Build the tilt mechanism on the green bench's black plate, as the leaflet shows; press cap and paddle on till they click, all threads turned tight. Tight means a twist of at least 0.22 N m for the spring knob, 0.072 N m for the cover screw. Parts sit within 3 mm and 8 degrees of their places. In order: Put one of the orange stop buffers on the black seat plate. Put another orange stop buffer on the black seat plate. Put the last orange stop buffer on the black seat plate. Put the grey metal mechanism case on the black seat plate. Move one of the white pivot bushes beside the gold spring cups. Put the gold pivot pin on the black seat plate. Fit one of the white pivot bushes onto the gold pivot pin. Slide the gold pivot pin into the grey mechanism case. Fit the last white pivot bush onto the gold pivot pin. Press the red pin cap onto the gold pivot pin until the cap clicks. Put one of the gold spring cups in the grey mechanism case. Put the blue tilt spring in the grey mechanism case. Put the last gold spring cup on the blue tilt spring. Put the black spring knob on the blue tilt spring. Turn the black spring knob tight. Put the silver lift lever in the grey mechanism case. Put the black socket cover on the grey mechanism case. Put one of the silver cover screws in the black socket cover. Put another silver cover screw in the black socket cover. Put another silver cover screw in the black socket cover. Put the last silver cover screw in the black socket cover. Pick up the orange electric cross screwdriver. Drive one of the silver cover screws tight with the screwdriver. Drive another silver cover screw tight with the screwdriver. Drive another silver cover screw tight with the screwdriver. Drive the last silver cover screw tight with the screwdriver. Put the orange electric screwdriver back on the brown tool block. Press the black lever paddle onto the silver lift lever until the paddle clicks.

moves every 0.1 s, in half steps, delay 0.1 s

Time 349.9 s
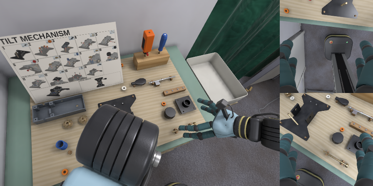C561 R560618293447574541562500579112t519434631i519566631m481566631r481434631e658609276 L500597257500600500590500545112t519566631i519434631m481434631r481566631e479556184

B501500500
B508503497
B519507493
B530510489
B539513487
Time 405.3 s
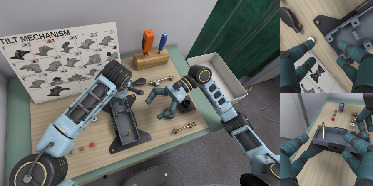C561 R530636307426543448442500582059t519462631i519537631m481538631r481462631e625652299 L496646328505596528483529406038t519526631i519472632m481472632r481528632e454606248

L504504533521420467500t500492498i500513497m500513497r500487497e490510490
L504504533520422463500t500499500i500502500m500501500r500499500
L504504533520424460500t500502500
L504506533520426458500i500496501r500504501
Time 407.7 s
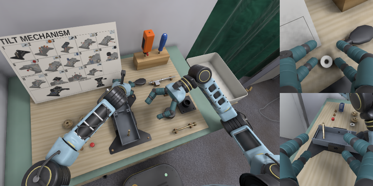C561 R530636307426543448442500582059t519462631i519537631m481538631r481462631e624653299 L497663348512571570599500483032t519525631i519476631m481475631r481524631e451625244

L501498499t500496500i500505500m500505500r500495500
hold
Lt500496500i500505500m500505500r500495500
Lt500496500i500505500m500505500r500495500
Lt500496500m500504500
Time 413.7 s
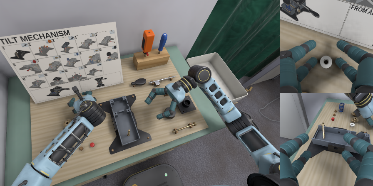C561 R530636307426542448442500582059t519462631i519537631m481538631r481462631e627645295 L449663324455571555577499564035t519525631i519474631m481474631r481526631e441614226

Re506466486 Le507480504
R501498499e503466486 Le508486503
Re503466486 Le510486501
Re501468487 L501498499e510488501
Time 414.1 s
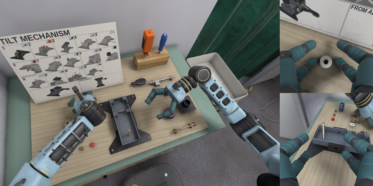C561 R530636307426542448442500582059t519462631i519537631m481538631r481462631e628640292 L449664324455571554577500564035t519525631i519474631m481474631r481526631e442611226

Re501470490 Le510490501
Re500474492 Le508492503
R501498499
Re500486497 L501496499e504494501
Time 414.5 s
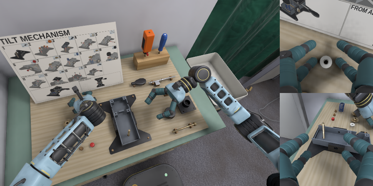C561 R530636307426542448442500582059t519462631i519537631m481538631r481462631e628635291 L449663324455571555577499564035t519525631i519474631m481474631r481526631e443609225

hold
hold
hold
hold
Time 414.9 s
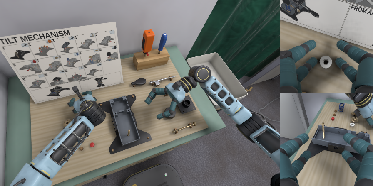C561 R530636307426543448442500582059t519462631i519537631m481538631r481462631e628634290 L449663324455571555577499564035t519525631i519474631m481474631r481526631e444608225

R516502496521488504500t500511500i500489500m500489500r500511500 L501474496e500500497
R528508494542478509500t500512500i500488500m500488500r500512500 L501450490e496500487
R540512492559466511500t500512500i500488500m500488500r500512500 L501432467e490500470
R547514490565458511500t500503500i500496500m500495500r500505499 L503426443e482492453
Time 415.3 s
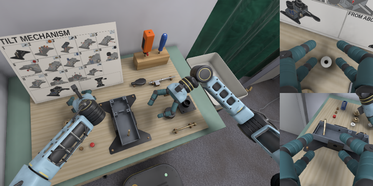C561 R533638306430550449434482573038t519473631i519527631m481528631r481472631e631633290 L449657322455571555577499564035t519525631i519474631m481474631r481526631e443608223

R548516492566452513500t500512497i500482495m500482495r500519494 L502420419
R550516490566448513500t500503499i500496499m500495499r500506499 L502414405
R548516492565446511500t500512496i500482494m500482494r500518494 L503414398
R550516490564444510500t500497502i500504502m500503502r500496502 L504420402499498501500
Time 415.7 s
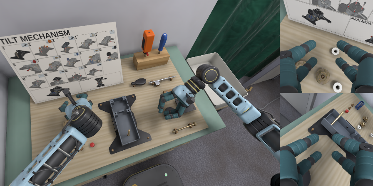C561 R543641305441566454419450531015t519483628i519514628m481514628r481487628e636631291 L449641305455570555577499564035t519525631i519474631m481474631r481526631e438602209

R550518493559440509500t500504500i500493499m500493499r500506499 L504434417
R550518493557436506500t500495502i500509503m500509503r500491503 L504450436
R548518492554434506500t500497501r500493502 L501470462
R548518492552432504500
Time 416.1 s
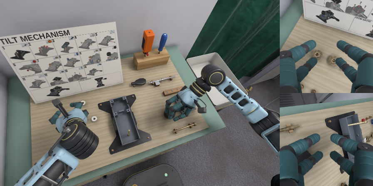C561 R551645304453578459419444487023t519480630i519518630m481518630r481482630e640627292 L450633295454570555577500564035t519525631i519474631m481474631r481526631e436596199

R548518492549430504500
R548516492545428503500
R548516492542426500500
R550518490538424499500
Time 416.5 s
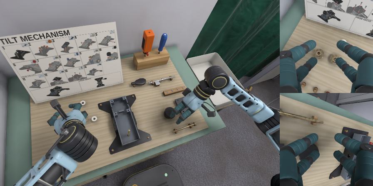C561 R561648303470589466440455434028t519478631i519522631m481522631r481479631e643624292 L450632295454571554576500565035t519525631i519474631m481474631r481526631e436596199

R550518490535422499500
R547518490533422496500e524466510
R548518492530420496500e521464510
R548518492525420494500e517468509
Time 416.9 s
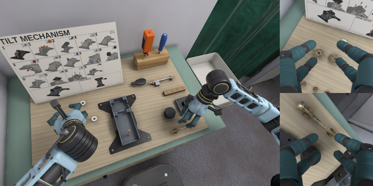C561 R568652302484595473473469409028t519478631i519522631m481522631r481479631e647620293 L450632295454571554576500565035t519525631i519474631m481474631r481526631e436596199

R548518492523418492500e516466510
R547518490518420490500e514470509
R542516492514428489500e510478507
R535514493510440490500e507482504
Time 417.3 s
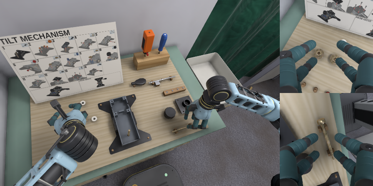C561 R577655301500598481518481403028t519478631i519522631m481522631r481479631e650614295 L450632295454571554576500565035t519525631i519474631m481474631r481526631e436596199

R524508496506460494500e504486504
hold
hold
hold
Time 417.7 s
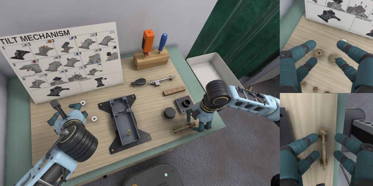C561 R580656301506599484535483408028t519478631i519522631m481522631r481479631e651613295 L450632295454571554576500565035t519525631i519474631m481474631r481526631e436596199

hold
R499518499
R499536499
R499544499
R499540499 L501498499
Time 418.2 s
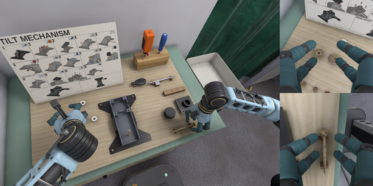C561 R579661301506598483534483408028t519478631i519522631m481522631r481478631e651614294 L450632295454571554576500565035t519525631i519474631m481474631r481526631e436596199

R501526499501500499500
hold
R501502499
hold
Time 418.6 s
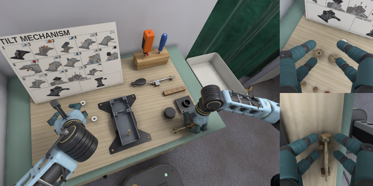C561 R579664301506598484534483408028t519478631i519522631m481522631r481478631e650615294 L450632295454571554576500565035t519525631i519474631m481474631r481526631e436596199

Rt500505500i500496500m500496500r500504500
hold
Rm500496500r500504500
Rt500505500i500496500m500496500r500504500
Rm500496500r500504500
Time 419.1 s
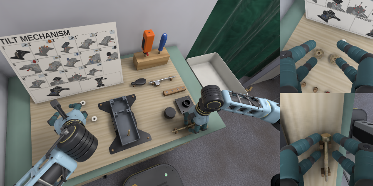C561 R579664301506599484534483408018t519483631i519518631m481517631r481483631e650615294 L450632295454571554576500565035t519525631i519474631m481474631r481526631e436596199

Rt500499500i500496500m500496500r500504500
Rt500499500i500496501m500496501r500504501
Ri500501500m500496500r500504500
Ri500502500m500495500r500505500
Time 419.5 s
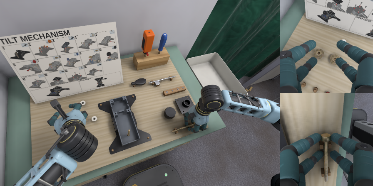C561 R579664301506599484534483408016t519483631i519515631m481513631r481487631e650615294 L450632295454571554576500565035t519525631i519474631m481474631r481526631e436596199

Rm500495500r500505500
Rm500495500r500500499
Rt500503499i500497499m500497499r500503499
Rt500507498i500490497m500492496r500509496
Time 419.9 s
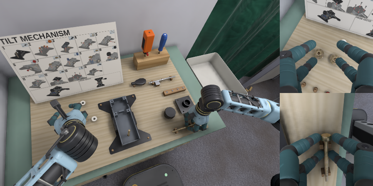C561 R579664301506599484534483408017t519483631i519517631m481510632r481488631e650615294 L450632295454571554576500565035t519525631i519474631m481474631r481526631e436596199

Rt500510496i500485494m500486493r500516493
R501496499t500510496i500485494m500485492r500517492
R501478499
R501460499
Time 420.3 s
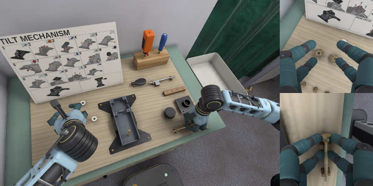C561 R579663301506598484534483408013t519485630i519514630m481509631r481490631e650615294 L450632295454571554576500565035t519525631i519474631m481474631r481526631e436596199

R501464499
hold
hold
hold
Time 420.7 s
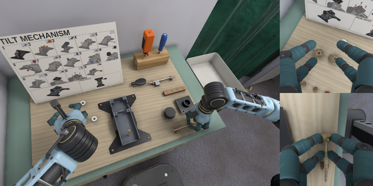C561 R579659301506599484534483408013t519485630i519514630m481509630r481490631e650614295 L450632295454571554576500565035t519525631i519474631m481474631r481526631e436596199

R501498499
L503500497499504499500i500502500m500502500r500499500
L506504500489516497500t500497499i500507498m500507498r500493498
L510510504477532494500t500501500i500501500m500501500r500499500
L513514507472548491500t500500501m500499500
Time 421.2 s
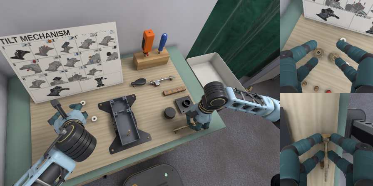C561 R579659301506599484534483408013t519485630i519514630m481509630r481490631e650614295 L451633295460575553582502558030t519524630i519478631m481478631r481523630e436595199

L516518507469558489500
L517518509472564486500
L517520509475566486500
L517520509482568484500
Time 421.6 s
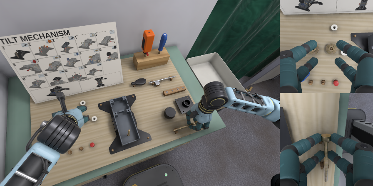C561 R579659301506599484534483408013t519485630i519514630m481509630r481490631e650614295 L454637297485586549597503524033t519525632i519476631m481476631r481524631e436594198

L517520509486570483500
L517520509490570482500
L517520509494570483500e500506517
L517522509500570480500
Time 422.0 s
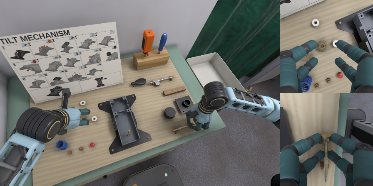C561 R579659301506599484534483408013t519485630i519514630m481509630r481490631e650614295 L458642299518590541597491477033t519525632i519476631m481476631r481525631e436595200

L516522510504570479500
L516522510510570476500
L518524510516568476500
L520524509520566475500
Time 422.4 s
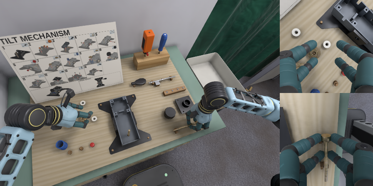C561 R579659301506599484534483408013t519485630i519514630m481509630r481490631e650614295 L461646300543584533580482443033t519525632i519476631m481476631r481525631e437599205

L517524509524564473500
L517524509528560472500
L518526510533558470500
L520526509537554469500
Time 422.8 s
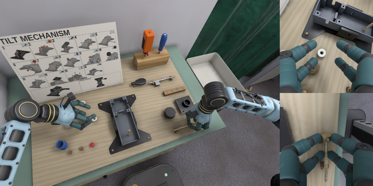C561 R579659301506599484534483408013t519485630i519514630m481509630r481490631e650614295 L464650302570567524546483413033t519525632i519476631m481476631r481525631e439606213

Rm500487494 L520526509540552469500
L518522507538544470500
L514518506534534475500
L511510503523520483500
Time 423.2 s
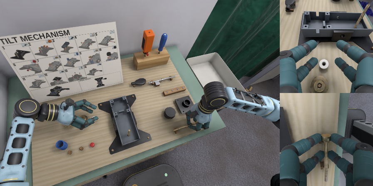C561 R579659301506599484534483408013t519485630i519514630m481509631r481490631e650614295 L467653303585550517522496403033t519525632i519476631m481476631r481525631e444613222

L506506500
hold
hold
L501498499
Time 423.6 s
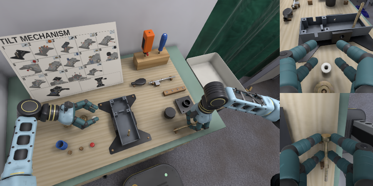C561 R579659301506599484534483408013t519485630i519514630m481509631r481490631e650614295 L468654304587546516518500402033t519525632i519476631m481476631r481525631e446615224

L501500499
L500516497499502501500
L497534497
L499544499
L499542499
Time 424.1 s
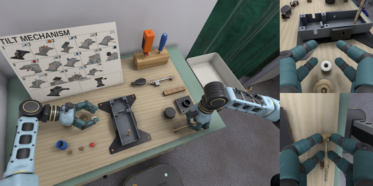C561 R579659301506599484534483408013t519485630i519514630m481509631r481490631e650614295 L467660304587547515517500401033t519525632i519476631m481476631r481525631e447616226

L501526499
hold
hold
hold
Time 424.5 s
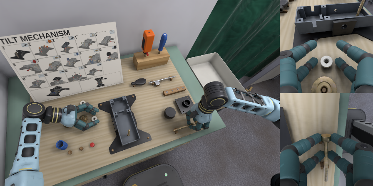C561 R579659301506599484534483408013t519485630i519514630m481509631r481490631e650614295 L467662304587547515517500401033t519525632i519476631m481476631r481525631e448617227

Lt500494500i500506500m500505500r500495500
hold
Lt500494500m500505500r500495500
Lt500495500i500504500m500505500r500495500
Lt500496499i500504499m500504499r500496499
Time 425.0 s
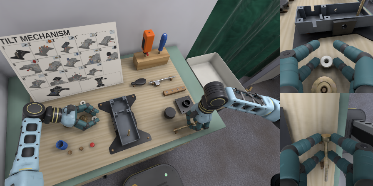C561 R579659301506599484534483408013t519485630i519514630m481509631r481490631e650614295 L467662304587547515517500401020t519518632i519482631m481481631r481519631e448617227

Lt500495498i500508498m500507498r500493498
L500488497t500500499i500501500m500502500r500497500
L501468496t500501500m500502500
L503460497t500502501m500503500r500497500
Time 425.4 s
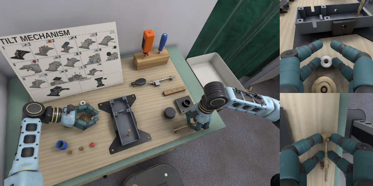C561 R579659301506599484534483408013t519485630i519514630m481509631r481490631e650614295 L467661304587547515517500402014t519515630i519485631m481482631r481518631e447617226

L503470497
L501486499r500496499e496488501
Rr500517492 L501496499500500500500m500504499e497492503
Lm500505499r500495499
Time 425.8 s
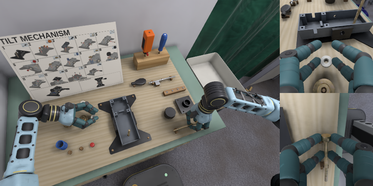C561 R579659301506599484534483408013t519485630i519514630m481509631r481490631e650614295 L467657304587547515517500401016t519516631i519484631m481482632r481518632e446615225

hold
Lr500495499
L507488501513498507500m500506499
L516470507535494518500r500494498
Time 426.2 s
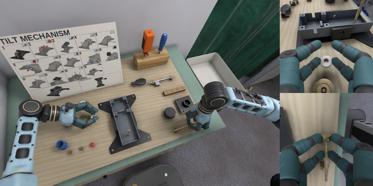C561 R579659301506598484534483408013t519485630i519514630m481509631r481490631e650614295 L468656304586549518518504402016t519516631i519484631m481482632r481518632e446615224

L525452511558488533500m500506498
R500498497 L534436514576486543500m500507498
R496484499499502501500 L541428516586486550500r500494498
R490460501496502504500e494478514 L542426517590486554500r500493498
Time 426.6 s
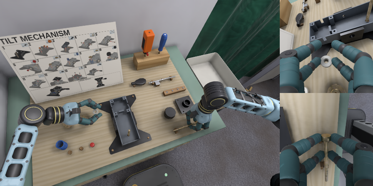C561 R579658300506598484534483408013t519485630i519514630m481509631r481490631e650614295 L472648307572555543519544412016t519516631i519484631m481482632r481518632e440610208

R466444508483504514500e483474523 L544426518588484557500m500507497
R429444517467508527500e460488528 L544426518586484558500
R405454521456510535500 L542432517579484557500m500508497r500492497
R405466521456510535500 L537442514568486548500
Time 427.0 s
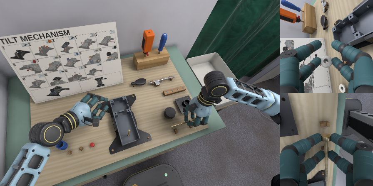C561 R569649302493595468533472410013t519485630i519514630m481509631r481490631e644612299 L478636312547547575502585447016t519516631i519484631m481483631r481518632e438603196

R415472520460508531500 L534448511558490541500m500508497
R419474515463508531500 L538450510552492538500r500492497e511540492
R411472518459510532500 L541448513558488544500r500491497e534602492
R398470520452510537500 L537444517565482551500m500509497e564650493
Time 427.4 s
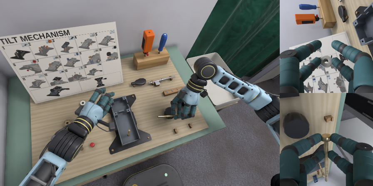C561 R553644305475581447536456417013t519485630i519514630m481509631r481490631e634615302 L485627315533528590480595477016t519516631i519484631m481483631r481517631e439608194

R385466524446510540500 L528438520571472557500e596674497
R377464524443512542500 L525436520573466559500
R374464524442512544500 L534442517572462561500r500490497
R378466522442510541500 L545456514566462558500m500510497
